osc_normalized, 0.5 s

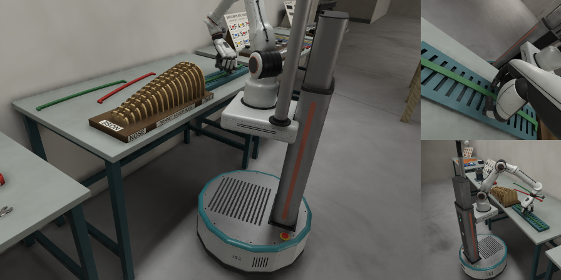R 357 -378 847, 14 -3 -99, -95 28 -14, 14, tips 24 42 155, 24 91 157, 9 62 105, -14 57 94, -30 56 85. Base. Camera -139 1241 1381, 28 -81 -51, -93 -36 6

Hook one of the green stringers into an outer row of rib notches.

[-0.003, -0.001, -0.053, 0.000, 0.000, 0.000, 0.81, 0.000, 0.000, 0.000, 0.000, 0.000, 0.000, 0.000, 0.000, 0.000, 0.000, 0.000, 0.000, 0.000, 0.000, 0.000, 0.000, 0.000, 0.000]
